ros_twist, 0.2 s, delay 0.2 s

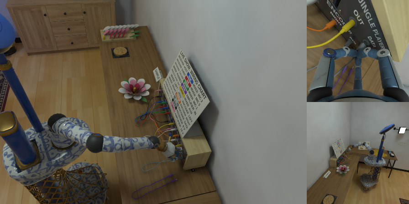R 645 -430 128, 64 -23 -73, 3 -95 32, 1, tips 0 -10 133, 5 2 131, -8 5 134. Base. Camera 66 -951 1430, 38 56 -74, 86 -51 5

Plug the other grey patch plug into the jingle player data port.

twist: {linear: {x: 0.000, y: -0.004, z: -0.004}, angular: {x: 0.00, y: 0.00, z: 0.00}}
gripper: {position: 0.000}
thumb: {thumb_x: 0.000, thumb_y: 0.007, thumb_z: -0.002}
index: {index_x: -0.013, index_y: -0.008, index_z: -0.008}
middle: {middle_x: 0.007, middle_y: -0.006, middle_z: -0.007}
cmd_vel: {linear: {x: 0.000, y: 0.000}, angular: {z: 0.00}}
